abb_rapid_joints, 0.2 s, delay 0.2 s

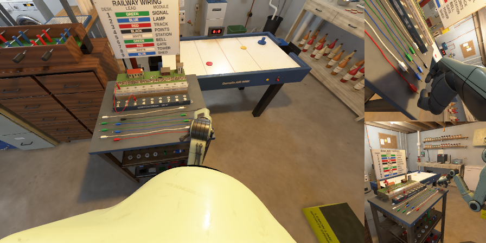R joints 0 1 139 -5 -92 -28, 536 -21 42, 23 -35 -91, 94 33 11, 11, tips 23 35 129, 24 78 131, 8 52 89, -13 48 80. Torso joints 548. Base. Camera 101 15 668, 57 12 -81, 20 -98 0
MoveAbsJ [-0.4,1.3,139.2,-5.0,-92.0,-28.3], vmax, fine, tool0;
g_MoveTo 10.7;
Set_thumb [22.6,35.2,129.2];
Set_index [23.7,77.7,131.0];
Set_middle [8.3,52.3,89.1];
Set_ring [-13.4,48.4,79.9];
Set_torso [548.1];
Set_base [0.0,0.0,0.0];

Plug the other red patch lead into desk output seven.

MoveAbsJ [-2.2,-0.2,138.3,-7.3,-90.1,-26.4], vmax, fine, tool0;
Set_thumb [22.6,35.8,128.2];
Set_index [23.7,75.7,130.0];
Set_middle [8.3,52.0,88.9];
Set_ring [-13.4,48.4,79.5];
Set_base [-0.1,0.0,0.0];
